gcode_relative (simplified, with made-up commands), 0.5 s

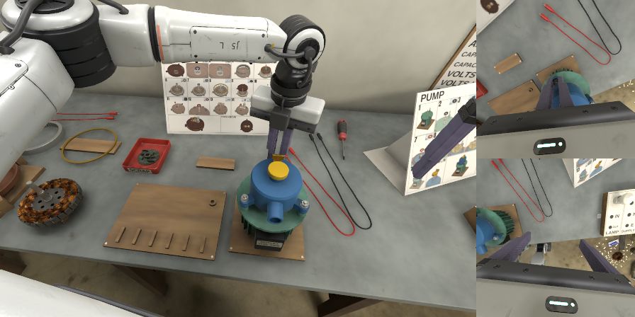R 441 -287 278, 0 0 -100, -11 -99 0, 128. L 503 23 181, 0 0 -100, -19 -98 0, 14. Base. Head 15 48. Camera 146 21 561, 65 17 -74, 26 -97 0

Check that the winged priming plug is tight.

T2 G91 G1 X0.0 Y0.1 Z13.0 A0.0 B0.0 C0.0 S35.5
